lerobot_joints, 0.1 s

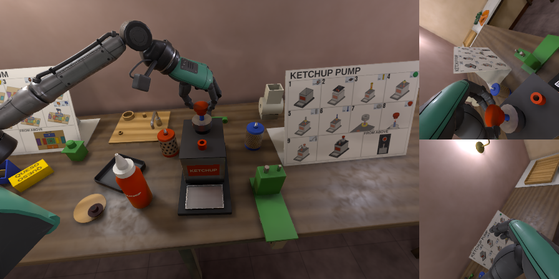R joints 81 72 -12 115 91 -90 109, 418 -266 585, 45 82 -37, 79 -55 -26, 96, tips 15 -12 123, 21 106 124, 4 106 125, -13 107 122, -28 104 102. L joints 60 65 -43 109 91 -67 -39, 512 224 226, 27 6 -96, -36 93 -4, 33, tips 14 -19 124, 25 -67 125, 6 -67 125, -10 -43 55, -22 -42 51. Torso joints 263. Base. Head 22 39. Camera 122 31 520, 65 29 -70, 37 -93 -4
{"right_j1.pos": 80.5, "right_j2.pos": 72.0, "right_j3.pos": -11.8, "right_j4.pos": 115.5, "right_j5.pos": 91.0, "right_j6.pos": -89.8, "right_j7.pos": 108.6, "right_grip.pos": 100, "right_thumb_x.pos": 14.9, "right_thumb_y.pos": -12.0, "right_thumb_z.pos": 123.1, "right_index_x.pos": 21.1, "right_index_y.pos": 105.6, "right_index_z.pos": 124.2, "right_middle_x.pos": 3.9, "right_middle_y.pos": 106.3, "right_middle_z.pos": 125.3, "right_ring_x.pos": -12.5, "right_ring_y.pos": 106.7, "right_ring_z.pos": 121.6, "right_little_x.pos": -28.1, "right_little_y.pos": 104.4, "right_little_z.pos": 102.2, "left_j1.pos": 60.2, "left_j2.pos": 65.1, "left_j3.pos": -42.8, "left_j4.pos": 108.6, "left_j5.pos": 90.9, "left_j6.pos": -66.8, "left_j7.pos": -38.5, "left_grip.pos": 34, "left_thumb_x.pos": 13.5, "left_thumb_y.pos": -19.2, "left_thumb_z.pos": 124.3, "left_index_x.pos": 24.7, "left_index_y.pos": -67.3, "left_index_z.pos": 125.2, "left_middle_x.pos": 5.5, "left_middle_y.pos": -66.8, "left_middle_z.pos": 124.6, "left_ring_x.pos": -9.9, "left_ring_y.pos": -42.9, "left_ring_z.pos": 55.5, "left_little_x.pos": -22.2, "left_little_y.pos": -42.0, "left_little_z.pos": 50.9, "t1.pos": 263.3, "forward.pos": 0.0, "left.pos": 0.0, "turn_left.pos": 0.0, "pan.pos": 22.1, "tilt.pos": 39.1}

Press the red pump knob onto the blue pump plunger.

{"right_j1.pos": 81.4, "right_j2.pos": 71.1, "right_j3.pos": -12.7, "right_j4.pos": 115.1, "right_j5.pos": 90.4, "right_j6.pos": -90.2, "right_j7.pos": 108.6, "right_grip.pos": 100, "right_thumb_x.pos": 14.9, "right_thumb_y.pos": -12.0, "right_thumb_z.pos": 123.1, "right_index_x.pos": 21.1, "right_index_y.pos": 105.6, "right_index_z.pos": 124.3, "right_middle_x.pos": 3.9, "right_middle_y.pos": 106.3, "right_middle_z.pos": 125.3, "right_ring_x.pos": -12.6, "right_ring_y.pos": 106.7, "right_ring_z.pos": 121.6, "right_little_x.pos": -28.1, "right_little_y.pos": 104.3, "right_little_z.pos": 102.2, "left_j1.pos": 58.8, "left_j2.pos": 64.9, "left_j3.pos": -43.6, "left_j4.pos": 107.9, "left_j5.pos": 90.6, "left_j6.pos": -65.7, "left_j7.pos": -39.7, "left_grip.pos": 19, "left_thumb_x.pos": 19.0, "left_thumb_y.pos": -62.3, "left_thumb_z.pos": 107.3, "left_index_x.pos": 20.7, "left_index_y.pos": -45.5, "left_index_z.pos": 117.3, "left_middle_x.pos": 5.8, "left_middle_y.pos": -46.9, "left_middle_z.pos": 116.1, "left_ring_x.pos": -10.0, "left_ring_y.pos": -43.1, "left_ring_z.pos": 55.1, "left_little_x.pos": -21.8, "left_little_y.pos": -42.1, "left_little_z.pos": 51.1, "t1.pos": 262.5, "forward.pos": 0.1, "left.pos": 0.0, "turn_left.pos": 0.0, "pan.pos": 22.1, "tilt.pos": 39.0}
